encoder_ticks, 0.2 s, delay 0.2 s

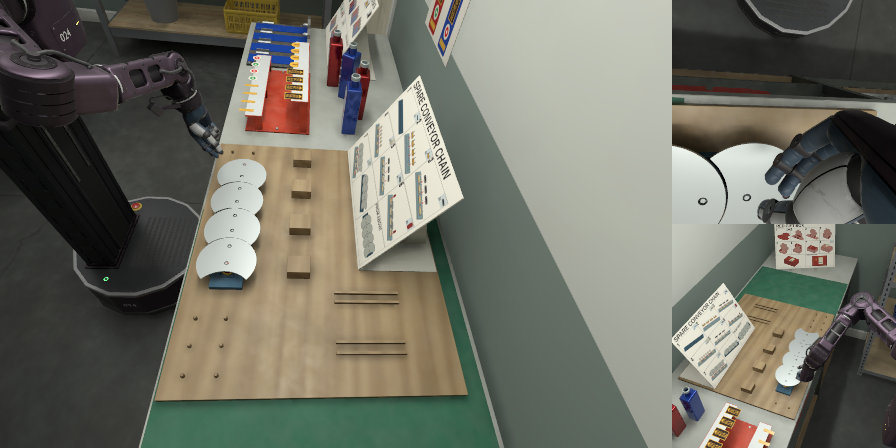R joints 91 52 -111 123 59 -71 -60, 463 -201 944, 69 -43 -58, -36 49 -79, 10, tips 13 28 105, 20 51 105, 5 51 105, -8 34 55, -18 33 50. Torso joints 705. Base. Camera 669 -872 1527, 11 61 -78, 99 -4 11
3083,2643,788,3446,2715,1245,1362,10,13,28,105,20,51,105,5,51,105,-8,34,55,-18,33,50,705,0,0,2048

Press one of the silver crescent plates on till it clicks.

3056,2639,837,3393,2761,1257,1503,11,13,27,105,20,51,106,5,51,105,-8,34,56,-18,33,51,705,0,0,2048
